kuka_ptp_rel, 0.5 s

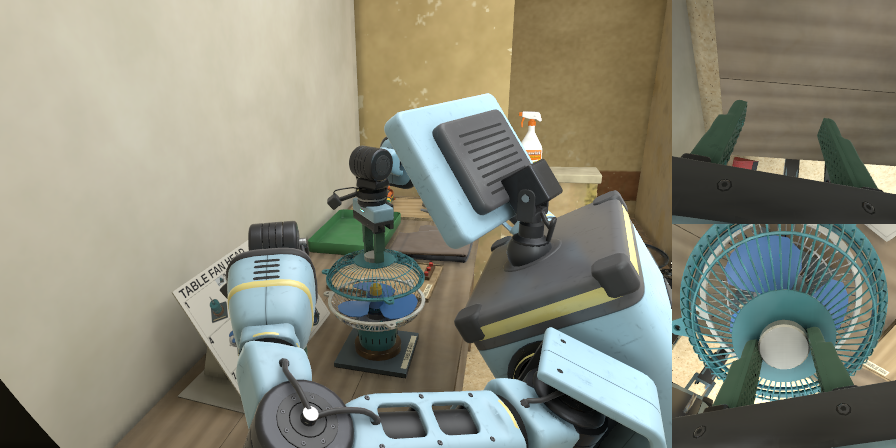R joints 155 31 -95 97 119 -99 18, 474 -132 260, 1 -1 -100, 75 -66 1, 43. L joints 143 50 -85 107 -70 107 -120, 465 251 222, -1 0 -100, 0 -100 0, 66. Torso joints 335. Base. Camera 74 791 692, 44 -83 -33, -89 -45 -6

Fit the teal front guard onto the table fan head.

R: PTP_REL {A1 -3.27, A2 1.18, A3 -0.97, A4 4.20, A5 -3.07, A6 3.47, A7 1.92}
R: GRIP(32.7)
